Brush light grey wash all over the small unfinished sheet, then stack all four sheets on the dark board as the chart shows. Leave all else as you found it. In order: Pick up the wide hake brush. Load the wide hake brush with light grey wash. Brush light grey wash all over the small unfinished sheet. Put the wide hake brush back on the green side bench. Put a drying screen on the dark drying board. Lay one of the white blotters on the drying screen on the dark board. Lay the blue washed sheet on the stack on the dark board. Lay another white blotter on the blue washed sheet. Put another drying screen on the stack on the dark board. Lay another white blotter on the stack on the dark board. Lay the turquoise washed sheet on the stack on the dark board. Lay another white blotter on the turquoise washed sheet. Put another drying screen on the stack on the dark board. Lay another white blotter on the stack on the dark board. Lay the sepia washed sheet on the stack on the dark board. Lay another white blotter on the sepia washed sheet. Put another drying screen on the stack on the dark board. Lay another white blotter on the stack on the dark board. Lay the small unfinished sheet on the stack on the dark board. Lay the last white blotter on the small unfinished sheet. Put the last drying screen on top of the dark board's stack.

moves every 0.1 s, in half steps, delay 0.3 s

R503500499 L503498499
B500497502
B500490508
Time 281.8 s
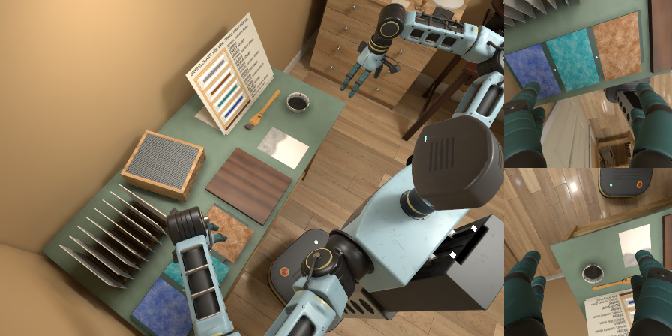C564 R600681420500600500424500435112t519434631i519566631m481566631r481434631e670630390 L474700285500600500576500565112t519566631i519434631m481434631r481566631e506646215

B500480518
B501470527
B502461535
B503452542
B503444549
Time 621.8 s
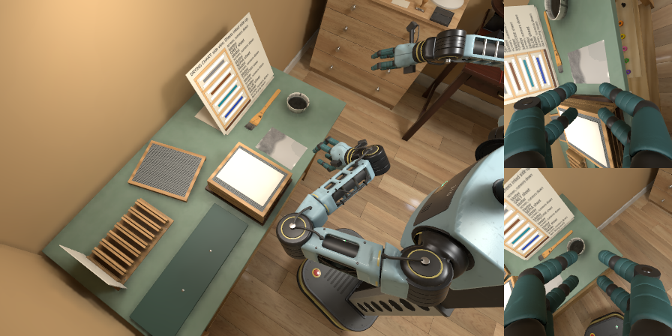C564 R616672433457574551590529534024t518480631i519520631m481519631r481480632e715646402 L571714369459575552547566442026t518521631i519479631m481479631r481521631e538681289

hold
hold
hold
L479522530505488504500
L456544562507476509500
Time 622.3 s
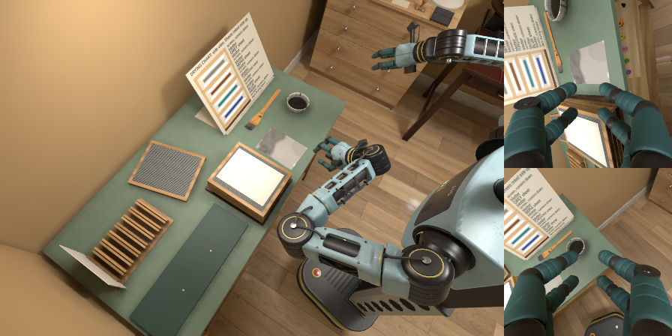C564 R616672433457574551590529534024t518480631i519520631m481519631r481480632e715646402 L571714369459575552547566442026t518521631i519479631m481479631r481521631e538681289

L433564592511466511500
L425572601510464513500e547518560
L421574604511468511500e550514559
L418574603509474510500e550510557
L413572599e548506552
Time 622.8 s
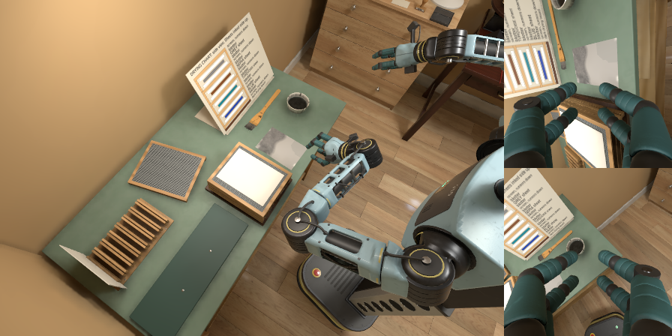C564 R616672433457574551590529534024t518480631i519520631m481519631r481480632e715646402 L563722380448571548551570451026t518521631i519479631m481479631r481521631e543684295

L407572592506492502500e546504547
L397570584e542500545
L395566572
L419546547
L451526525
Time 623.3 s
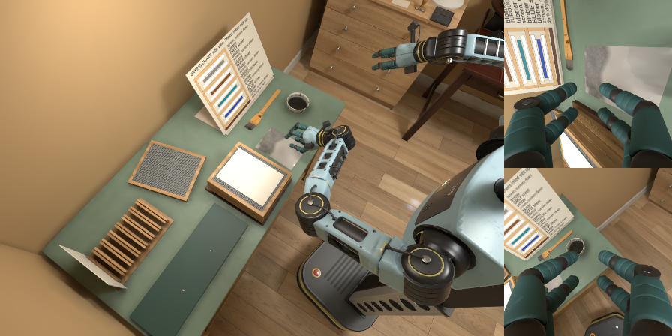C564 R616672433457574551590529534024t518480631i519520631m481519631r481480632e715646402 L546737400440567543554574460026t518521631i519479631m481479631r481521631e552685306

hold
hold
hold
hold
L488522504500498500500
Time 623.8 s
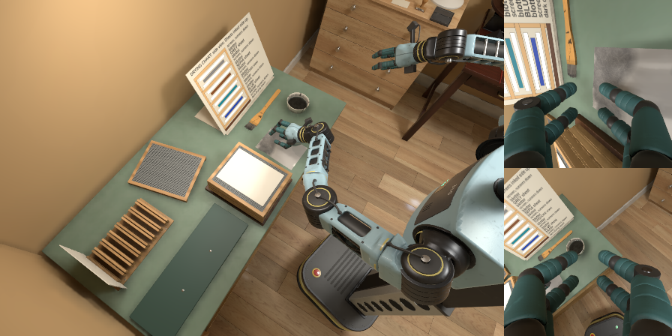C564 R616672433457574551590529534024t518480631i519520631m481519631r481480632e715646402 L536743406440567544554574460026t518521631i519479631m481479631r481521631e556685309

L479546509
L478564511
L488564504
L508548490
L527526476
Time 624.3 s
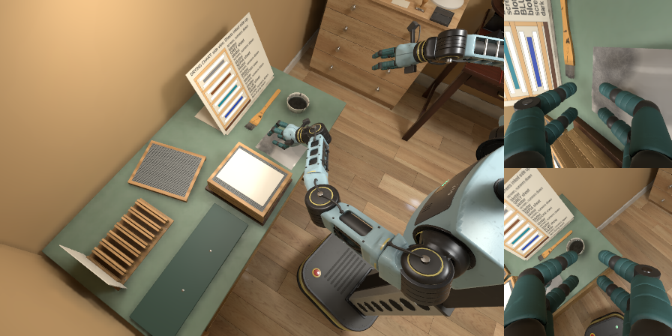C564 R616672433457574551590529534024t518480631i519520631m481519631r481480632e715646402 L534748408440567543554574461026t518521631i519479631m481479631r481521631e560686311

L539510466
L546506460
L549504459t500503501r500504501e479512478
L551504460t500504501
L552502461t500505501r500505501
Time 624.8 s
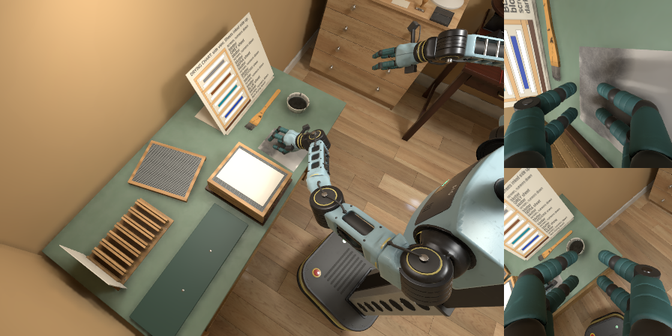C564 R616672433457574551590529534024t518480631i519520631m481519631r481480632e715646402 L538753405440567544554574461024t518518630i519479631m481479631r481518630e561689309

L550500462r500506501
L538486470t500506501
L524468477499498502500r500507501
L526456478500498504500t500505501r500506501
L532450474504498506500t500501500i500501500m500501500r500499500
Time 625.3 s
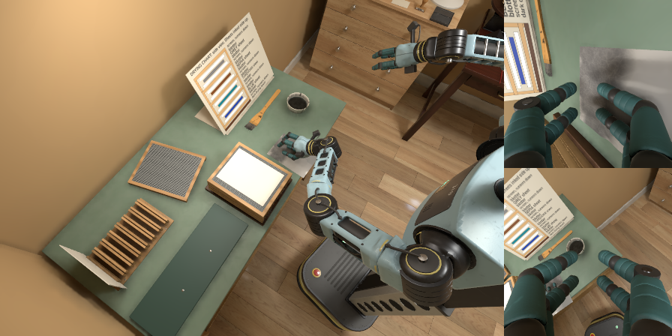C564 R616672433457574551590529534024t518480631i519520631m481519631r481480632e715646402 L547753398440567544554574461025t518520630i519479631m481479631r481520630e557691305

L529462475t500495499i500506498m500506498r500492498
L520476482503500503500t500497500i500500501m500500501r500497500
Lt500496499i500506499m500506499r500494499
Lt500500501i500498501m500497501r500502501
Lt500501500
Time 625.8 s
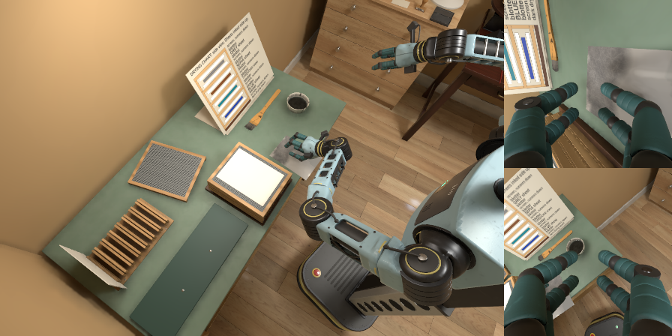C564 R616672433457574551590529534024t518480631i519520631m481519631r481480632e715646402 L552746394438565545553576462023t518521631i519481630m481482630r481519630e554691303

hold
L505498493i500498500r500501500
L529502475504500506500e500506494
L555504455507502509500e503514488
L579508437510502513500e509522484
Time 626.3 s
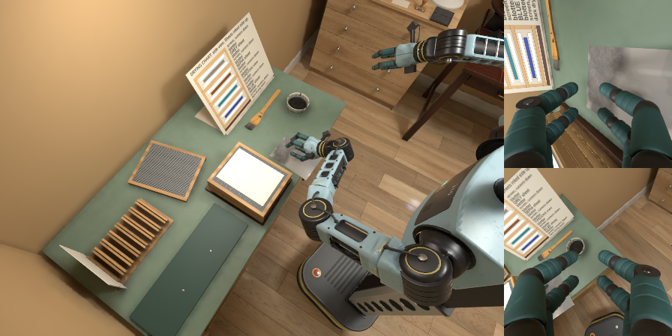C564 R616672433457574551590529534024t518480631i519520631m481519631r481480632e715646402 L552745394438564545552577462025t518521631i519480631m481479631r481521631e554691302

L589508428511502515500e515528484
L595510426511502515500
L592512427511502515500
L582524436511502515500
L567540445512500518500
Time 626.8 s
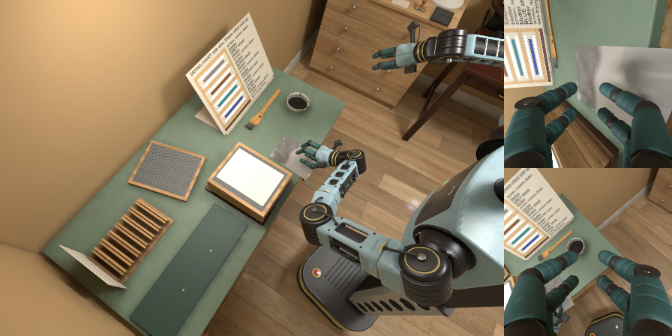C564 R616672433457574551590529534024t518480631i519520631m481519631r481480632e715646402 L565747384434557549546582466026t518521631i519479631m481479631r481521631e555695299

L547562463514500519500e551536501
L526578478516500519500e557532504
L501564498513500516500
L480540513508500512500
L465516523506500507500
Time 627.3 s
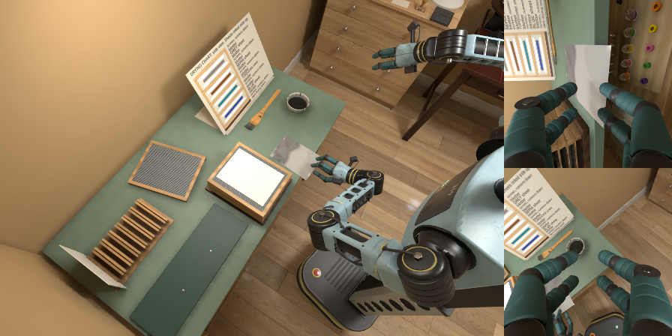C564 R616672433457574551590529534024t518480631i519520631m481519631r481480632e715646402 L577755375428545553536589473026t518521631i519479631m481479631r481521631e563702298

L459506527504500506500
L468500520
hold
L492498503
hold
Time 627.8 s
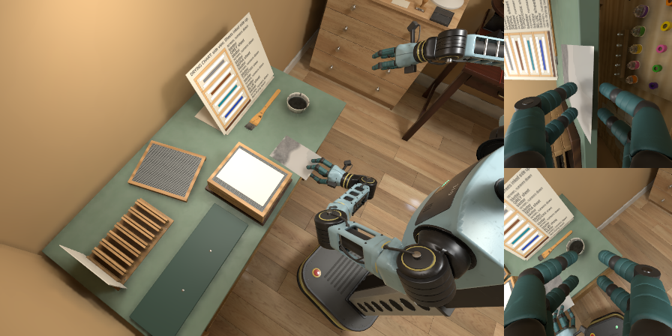C564 R616672433457574551590529534024t518480631i519520631m481519631r481480632e715646402 L572760379425537555530593477026t518521631i519479631m481479631r481521631e567703300

hold
hold
L501486496t500496500i500505500m500505500r500495500
L502472494
L504460495t500496500m500505500r500495500
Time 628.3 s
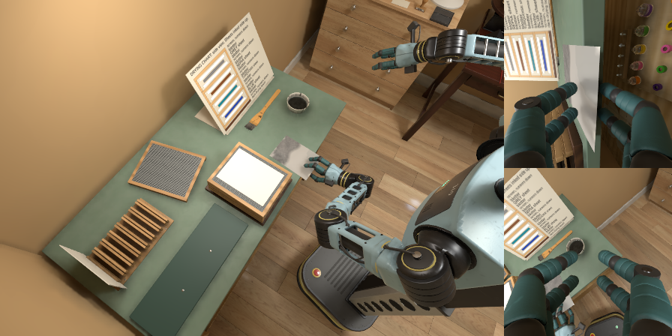C564 R616672433457574551590529534024t518480631i519520631m481519631r481480632e715646402 L571760380425537555530593477026t518521631i519479631m481479631r481521631e567702300

L502458494t500496500i500505500m500505500r500495500
L501462496500500500500t500496500i500505500m500505500r500495500e479486504
L501468496499500497500t500496500m500505500r500495500
L501474498t500496500i500505500m500505500r500495500
L498478499497500497500t500496500i500505500m500505500r500495500
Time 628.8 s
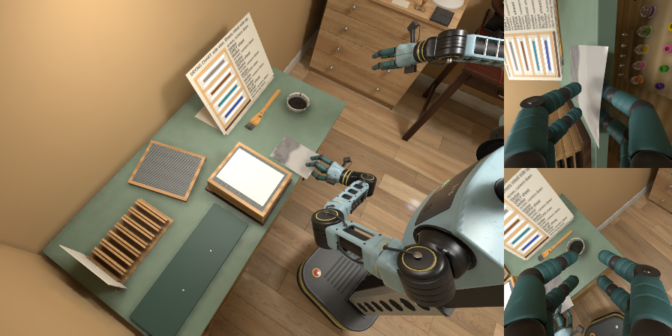C564 R616672433457574551590529534024t518480631i519520631m481519631r481480632e715646402 L572754379426538555530593477013t518515631i519486631m481486631r481514631e564701299

L496468500494500493500t500496500i500505500m500505500r500495500
L491454505492500488500t500496500i500505500m500505500r500495500
L484430508488500482500t500496500i500505500m500505500r500495500
L477408514485500479500t500496500i500505500m500506499r500494499e452456502
L468390521482500475500t500495500i500506500m500507499r500493499e450448506
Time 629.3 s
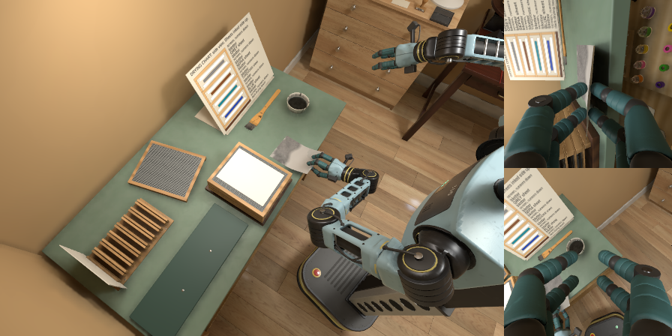C564 R616672433457574551590529534024t518480631i519520631m481519631r481480632e715646402 L571748379427542554533591474000t518509631i519493631m481492631r481508632e560699300

L461380527482500475500t500493499i500507499e453442509
L454374533482500475500t500495498i500506497m500507497r500493497e459442511
L448372537484500476500t500494498i500507497m500508497r500491497e464438515
L443370540483500478500i500508497e470436520
L443374540485500479500e476436523
